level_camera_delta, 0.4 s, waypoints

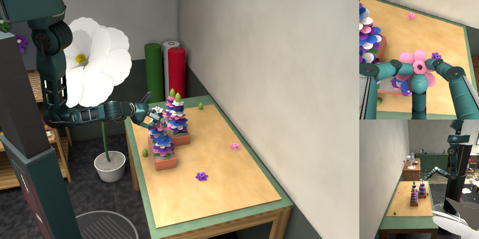R -91 743 1084, 76 64 11, 2 14 -99, 24, tips 0 -19 141, 18 10 157, 19 -11 99. Base. Camera 1731, -1 55 84, 100 1 0

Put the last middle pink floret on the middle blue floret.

R500520498498500499485t500500503i495498498m500500500 B500500500
